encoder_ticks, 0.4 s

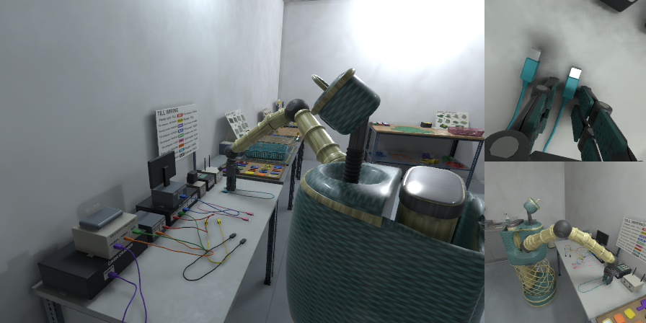R joints 129 29 11 83 -35 -51 -21, 839 -433 818, 0 0 -100, 49 -87 0, 31. Torso joints 521. Base. Camera -106 699 1474, 58 -76 -31, -79 -61 2
3516,2376,2174,2992,1646,1469,1805,31,521,0,0,2048

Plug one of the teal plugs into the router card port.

3514,2374,2173,2991,1647,1470,1808,0,520,0,0,2048
